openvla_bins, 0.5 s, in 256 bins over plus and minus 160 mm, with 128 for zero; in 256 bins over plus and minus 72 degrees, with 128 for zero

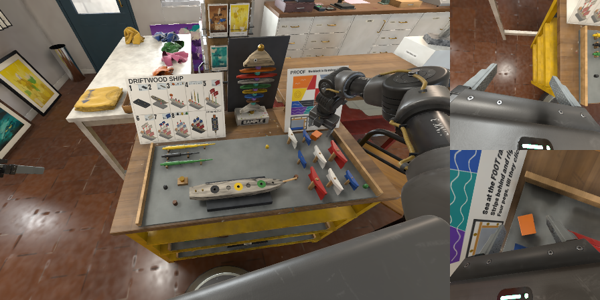R 449 -100 845, 26 44 86, 63 59 -50, 84. L -613 57 529, 4 18 98, 100 6 -6, 110. Base. Camera 1446, 0 -65 -76

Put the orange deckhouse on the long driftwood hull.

129 141 143 128 128 128 122 128 128 128 128 128 128 255 128 128 128
